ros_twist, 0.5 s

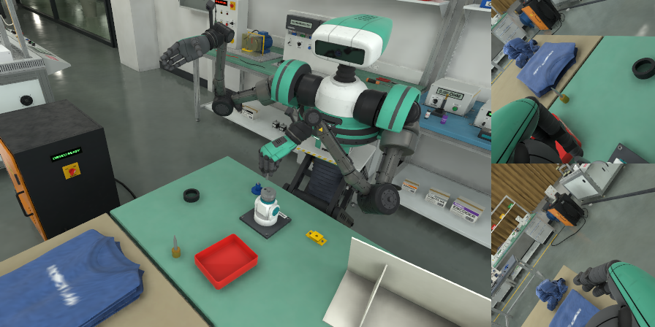R 443 -386 494, 82 55 -18, 52 -83 -19, 96, tips 15 -12 123, 21 106 124, 4 106 125, -13 107 122, -28 104 102. L 418 -51 195, 5 -4 -100, -84 54 -7, 0, tips 15 -35 124, 16 -54 126, 7 -44 67, -10 -41 59, -21 -41 54. Base. Camera 1130 367 763, -68 -48 -55, -60 80 5

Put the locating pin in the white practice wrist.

right_twist: {linear: {x: 0.000, y: 0.000, z: 0.000}, angular: {x: 0.00, y: 0.00, z: 0.00}}
right_gripper: {position: 0.096}
right_thumb: {thumb_x: 0.000, thumb_y: 0.000, thumb_z: 0.000}
right_index: {index_x: 0.000, index_y: 0.000, index_z: 0.000}
right_middle: {middle_x: 0.000, middle_y: 0.000, middle_z: 0.000}
right_ring: {ring_x: 0.000, ring_y: 0.000, ring_z: 0.000}
right_little: {little_x: 0.000, little_y: 0.000, little_z: 0.000}
left_twist: {linear: {x: 0.003, y: -0.005, z: -0.015}, angular: {x: 0.05, y: 0.06, z: 0.04}}
left_gripper: {position: 0.000}
left_thumb: {thumb_x: 0.000, thumb_y: 0.000, thumb_z: 0.000}
left_index: {index_x: 0.000, index_y: 0.000, index_z: 0.000}
left_middle: {middle_x: 0.000, middle_y: 0.000, middle_z: 0.000}
left_ring: {ring_x: 0.000, ring_y: 0.000, ring_z: 0.000}
left_little: {little_x: 0.000, little_y: 0.000, little_z: 0.000}
cmd_vel: {linear: {x: 0.000, y: 0.000}, angular: {z: 0.000}}
